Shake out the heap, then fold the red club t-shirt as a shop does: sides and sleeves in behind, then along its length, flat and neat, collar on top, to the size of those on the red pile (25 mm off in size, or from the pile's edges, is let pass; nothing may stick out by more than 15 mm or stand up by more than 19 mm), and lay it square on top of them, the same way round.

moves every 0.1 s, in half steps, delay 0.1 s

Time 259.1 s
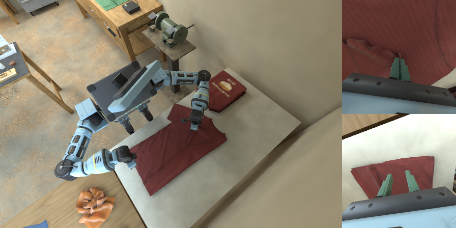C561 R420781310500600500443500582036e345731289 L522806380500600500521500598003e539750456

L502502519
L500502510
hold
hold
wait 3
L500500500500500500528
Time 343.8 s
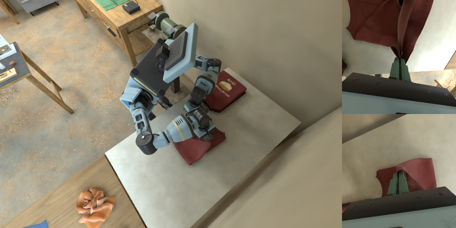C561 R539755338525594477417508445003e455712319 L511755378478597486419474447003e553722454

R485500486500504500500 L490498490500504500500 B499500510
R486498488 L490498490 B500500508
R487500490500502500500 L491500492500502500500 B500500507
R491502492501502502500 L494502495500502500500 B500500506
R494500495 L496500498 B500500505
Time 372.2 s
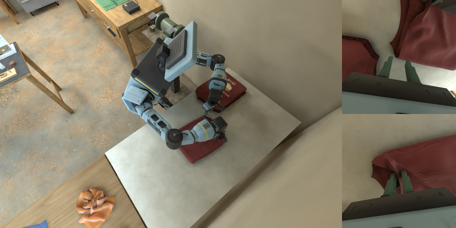C561 R560803360503600496417500445015e488735333 L547786401491599494417489445034e567739480

R500500500500500500497
hold
R500500500500500500505
hold
R500500500500500500495
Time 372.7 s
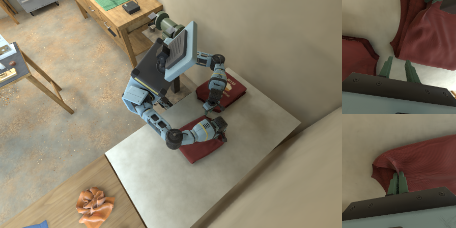C561 R560803360503600496417500445006e487735333 L547786401491599494417489445034e567739480

hold
hold
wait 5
R500496500
R503492500
R506486501
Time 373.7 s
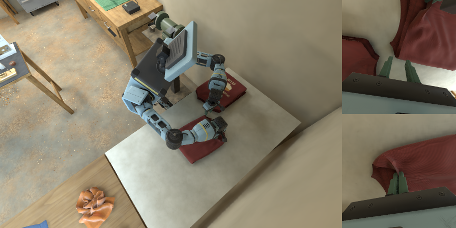C561 R560802360503600496417500445003e488735333 L547786401491599494417489445034e567739480

R507484502
R511486504
R512490506
R512494506
R508496504
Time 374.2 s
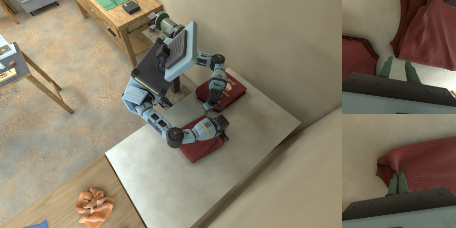C561 R563799361503600496417500445003e490734335 L547786401491599494417489445034e567739480

R504498502
hold
hold
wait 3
R499504498493500510500
R496508498489500518500
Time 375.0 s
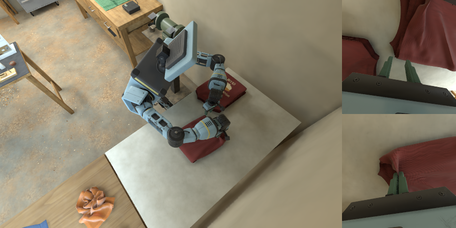C561 R564799361502600495417499445003e491734336 L547786401491599494417489445034e567739480

R497506500490500513500
hold
hold
hold
hold
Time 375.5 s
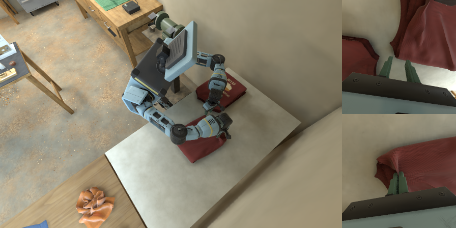C561 R563800361494599489417489445003e494733339 L547786401491599494417489445034e567739480

hold
R500500500501500502528
hold
hold
hold
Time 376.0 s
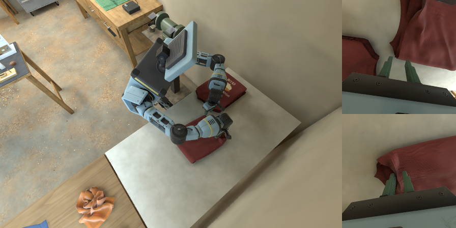C561 R563800361494599490417489445031e494734339 L547786401491599494417489445034e567739480

hold
hold
R500500500500500500514
hold
hold
hold
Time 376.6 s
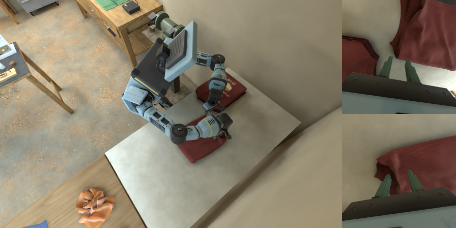C561 R563800361494599490417489445045e494734339 L547786401491599494417489445034e567739480

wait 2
R504490502498500497500
R507480502495500496500
R512470503492500496500
R520466503489498496504
R528466501489498496500
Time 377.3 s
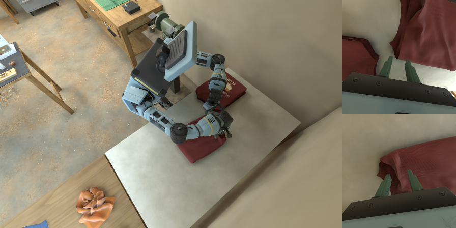C561 R566794361497599484417489445045e496730341 L547786401491599494417489445034e567739480

R532470496490500497506
R529478495492500499500
R521486494493498500500
R510492497
R503498500499500498500
